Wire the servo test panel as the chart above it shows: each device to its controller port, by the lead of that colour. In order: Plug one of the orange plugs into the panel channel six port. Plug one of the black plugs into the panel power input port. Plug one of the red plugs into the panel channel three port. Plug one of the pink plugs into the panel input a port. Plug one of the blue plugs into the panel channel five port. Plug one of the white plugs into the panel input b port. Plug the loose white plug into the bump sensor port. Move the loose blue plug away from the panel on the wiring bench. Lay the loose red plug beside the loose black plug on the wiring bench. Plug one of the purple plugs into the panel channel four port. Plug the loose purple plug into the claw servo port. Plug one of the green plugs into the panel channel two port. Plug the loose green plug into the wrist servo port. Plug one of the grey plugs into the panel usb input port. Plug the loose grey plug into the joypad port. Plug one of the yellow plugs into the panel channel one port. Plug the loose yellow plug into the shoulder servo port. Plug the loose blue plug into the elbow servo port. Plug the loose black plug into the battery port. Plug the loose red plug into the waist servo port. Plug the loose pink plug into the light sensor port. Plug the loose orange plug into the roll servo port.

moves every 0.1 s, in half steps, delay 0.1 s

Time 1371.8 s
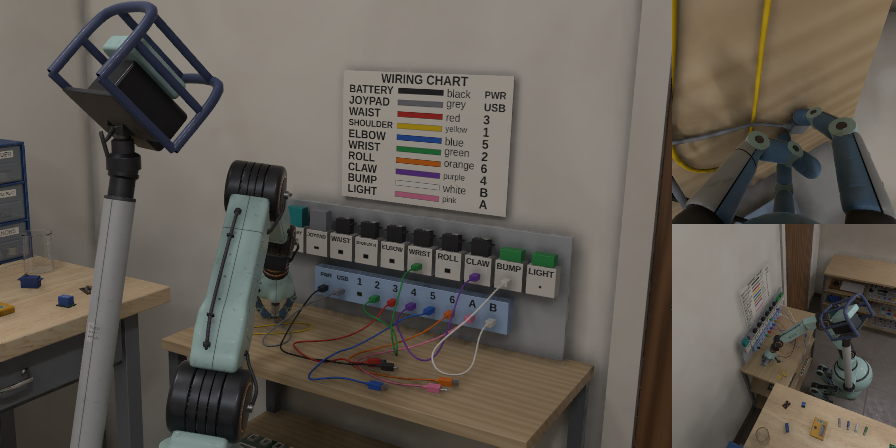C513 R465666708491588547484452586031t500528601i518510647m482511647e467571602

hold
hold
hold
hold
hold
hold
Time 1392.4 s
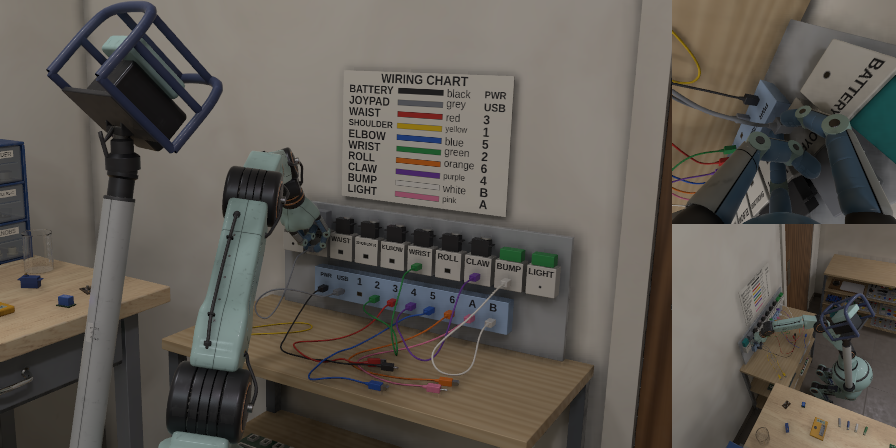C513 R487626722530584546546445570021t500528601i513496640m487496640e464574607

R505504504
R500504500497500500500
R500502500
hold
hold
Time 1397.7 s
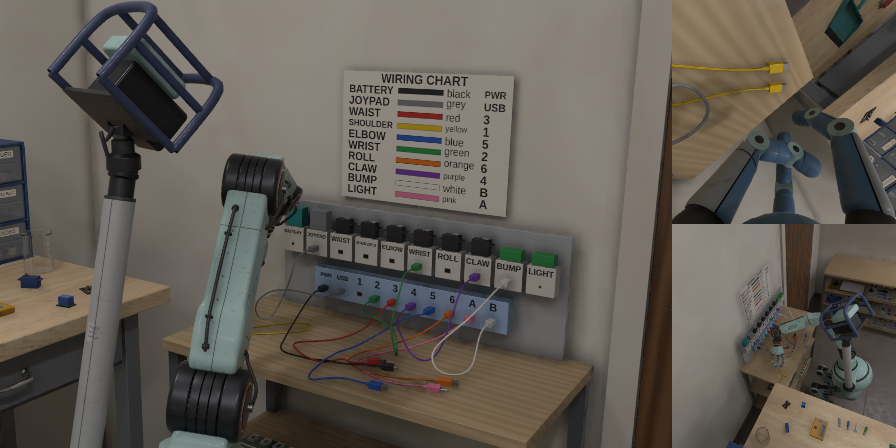C513 R437641684448585501415448501029t500529602i517509647m483509646e465569599

R474528506500448500500
R474530506500452500500
R478536504500462500500
R486538501499474502500
R493532499
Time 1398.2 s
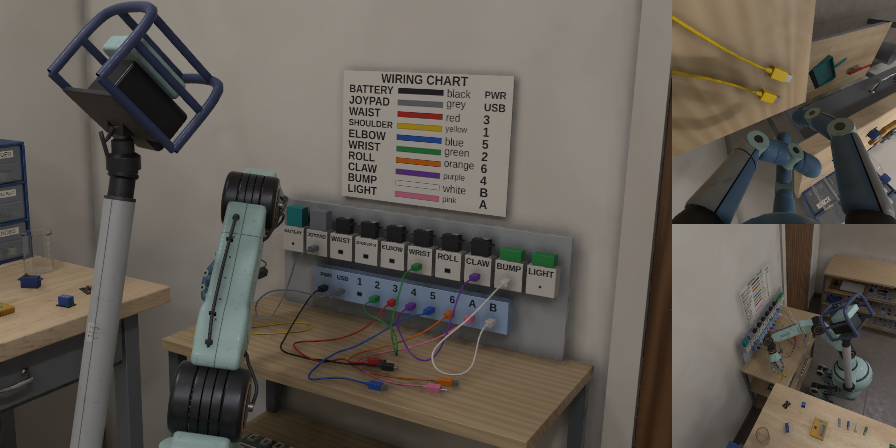C513 R431650685451585480421448468029t500529602i517509647m483509646e462579613

R497526500500496500500
R500512500
hold
hold
Ri506504500m494504500
hold
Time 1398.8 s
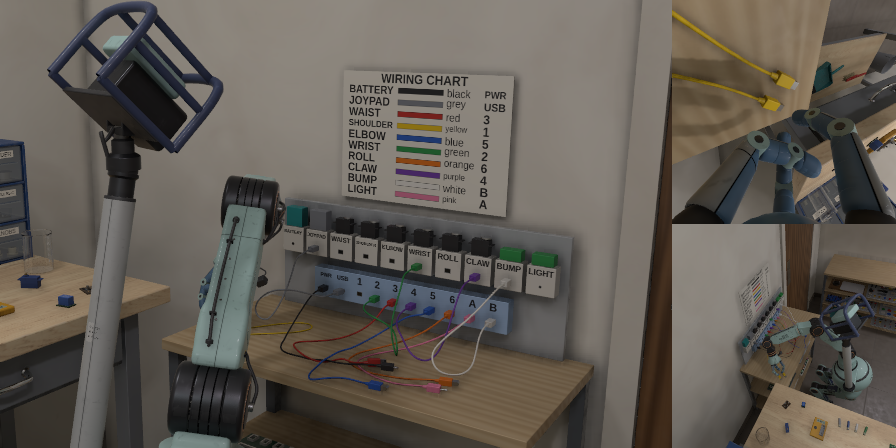C513 R430653685452585479422448467030t500529602i518510647m483510646e462580614

hold
hold
hold
hold
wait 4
R503516503500508500500
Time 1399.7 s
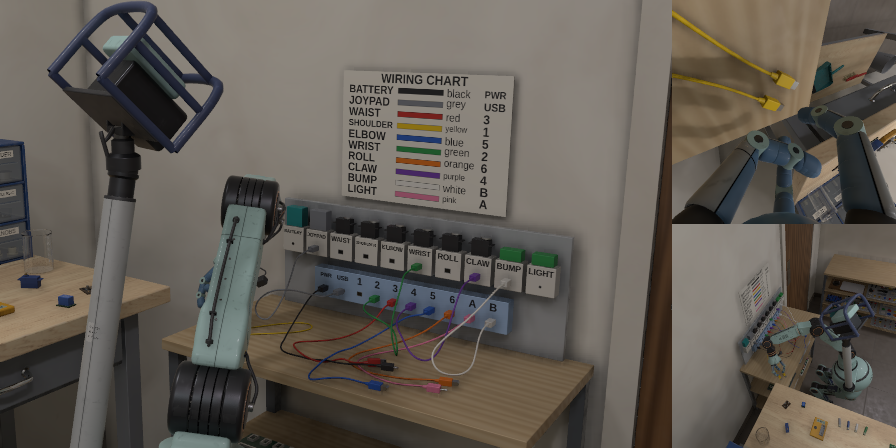C513 R430653685452585479422448467038t500529602i523513647m478513646e462580614

R507534504500514500500
R510544504500514500500
R507546504500514500500
R503538503
R502526501
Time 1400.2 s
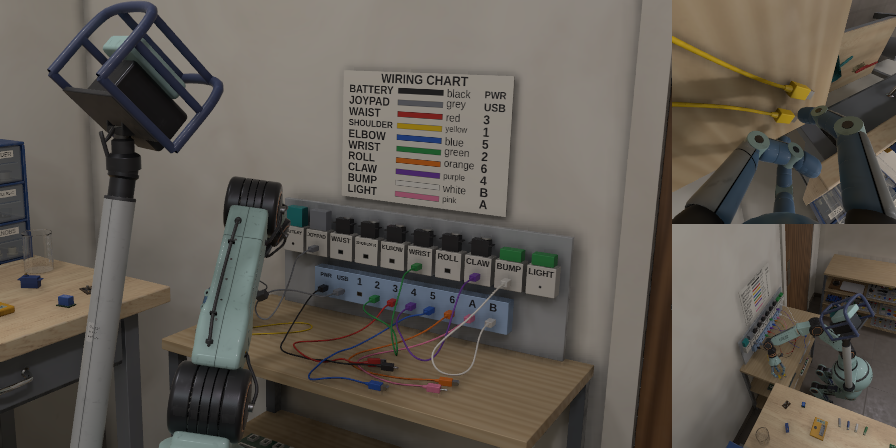C513 R432663686450585485418447476038t500529602i523513647m478513646e464581614

R502514501
hold
R500500500
hold
hold
Ri492495501m508495501
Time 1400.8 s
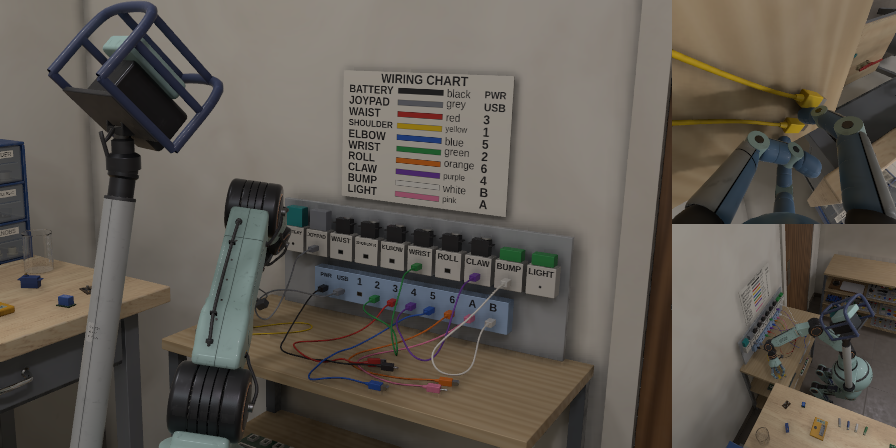C513 R432666686450585485418448476038t500529602i523513647m478513646e464581615

Ri483490492m517490492
Ri483490492m517490492
Ri483490491m517490491
Ri483493489m517493489
Ri482496489m518496489
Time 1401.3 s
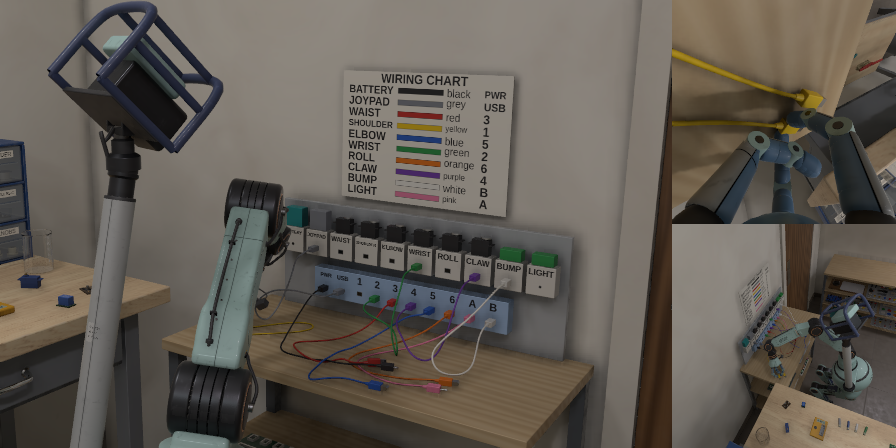C513 R432666686450585485418448476021t500529602i514503643m487503643e464581615

Ri482498490
Rt500499499m517499491
hold
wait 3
R500490500
R501478498501502498500
